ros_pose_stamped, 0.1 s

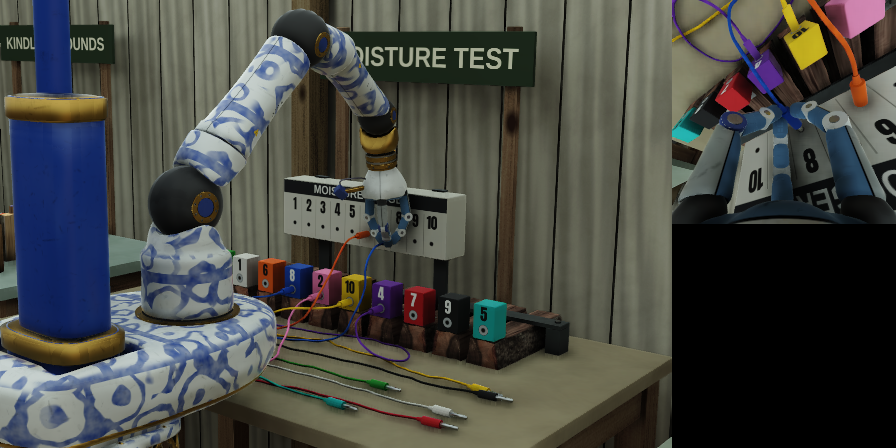R 627 44 982, 19 1 -98, 87 47 17, 8, tips 0 -11 146, 14 8 148, -8 -1 144. Base. Camera -926 -1126 1364, 75 63 -18, 65 -76 1
pose: {position: {x: 0.6271, y: 0.0438, z: 0.9822}, orientation: {x: 0.512, y: 0.853, z: 0.054, w: 0.080}}
gripper: {position: 0.0077}
thumb: {thumb_x: 0.0000, thumb_y: -0.0112, thumb_z: 0.1460}
index: {index_x: 0.0140, index_y: 0.0083, index_z: 0.1476}
middle: {middle_x: -0.0080, middle_y: -0.0008, middle_z: 0.1440}
base: {forward: 0.0000, left: 0.0000, turn_left: 0.000}

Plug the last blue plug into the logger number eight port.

pose: {position: {x: 0.6244, y: 0.0434, z: 0.9814}, orientation: {x: 0.521, y: 0.838, z: 0.108, w: 0.122}}
gripper: {position: 0.0096}
thumb: {thumb_x: 0.0000, thumb_y: -0.0124, thumb_z: 0.1460}
index: {index_x: 0.0148, index_y: 0.0078, index_z: 0.1475}
middle: {middle_x: -0.0090, middle_y: 0.0002, middle_z: 0.1440}
